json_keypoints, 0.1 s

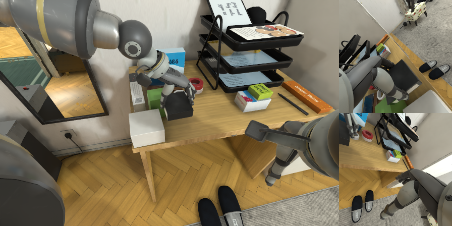R 577 -44 896, 0 0 -100, 100 0 0, 81, tips 13 -10 103, 18 89 104, 3 90 105, -11 90 102, -24 88 86. L 641 208 861, -1 2 -100, -71 70 3, 72, tips 14 1 105, 18 -86 105, 3 -82 105, -10 -81 102, -24 -80 89. Camera 352 44 1157, 59 38 -71, 55 -84 0
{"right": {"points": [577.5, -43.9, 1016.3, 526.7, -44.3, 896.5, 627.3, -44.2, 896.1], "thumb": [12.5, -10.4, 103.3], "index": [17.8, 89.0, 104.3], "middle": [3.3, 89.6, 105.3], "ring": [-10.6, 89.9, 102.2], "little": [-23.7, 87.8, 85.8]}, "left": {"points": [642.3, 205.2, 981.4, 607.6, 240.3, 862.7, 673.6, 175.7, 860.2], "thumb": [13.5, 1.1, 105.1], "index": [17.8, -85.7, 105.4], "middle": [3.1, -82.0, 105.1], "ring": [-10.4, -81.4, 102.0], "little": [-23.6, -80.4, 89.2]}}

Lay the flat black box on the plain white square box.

{"right": {"points": [577.4, -43.4, 1016.3, 526.7, -43.8, 896.5, 627.3, -43.8, 896.1]}, "left": {"points": [606.8, 240.9, 992.2, 577.3, 270.5, 873.3, 632.6, 217.0, 871.2], "thumb": [12.5, -9.1, 106.2], "index": [17.7, -82.0, 106.3], "middle": [3.6, -77.5, 105.1], "ring": [-10.8, -77.8, 102.8], "little": [-23.6, -80.8, 89.5]}}
